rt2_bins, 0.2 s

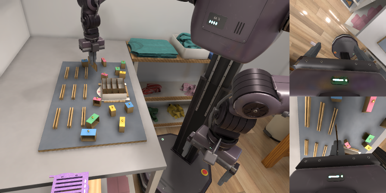R 312 -510 109, 0 0 -100, -98 18 0, 2. L 407 176 110, 0 0 -100, 0 -100 0, 110. Base. Camera 771 192 564, -63 -47 -62, -67 73 14

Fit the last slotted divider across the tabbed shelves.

0 120 165 128 128 128 205 255 128 128 128 128 128 128 0 128 128 128
